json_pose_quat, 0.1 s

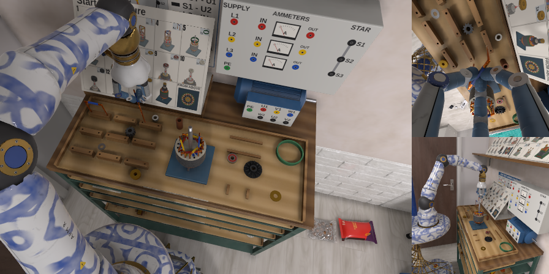R 519 95 208, 1 2 -100, 59 -81 -1, 0, tips 0 -12 145, 7 4 144, -4 3 145. Base. Camera 120 -158 797, 48 7 -87, 22 -97 4
{"arm": {"position": [0.519, 0.095, 0.208], "rotation": [0.007, -0.951, -0.310, -0.006], "gripper": 0.000, "thumb": [0.000, -0.012, 0.145], "index": [0.007, 0.004, 0.144], "middle": [-0.004, 0.003, 0.145]}, "base": [0.000, 0.000, 0.000]}

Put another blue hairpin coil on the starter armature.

{"arm": {"position": [0.513, 0.054, 0.214], "rotation": [0.007, -0.996, -0.084, -0.004], "thumb": [0.000, 0.001, 0.138], "index": [-0.006, -0.003, 0.134], "middle": [0.010, -0.007, 0.135]}}
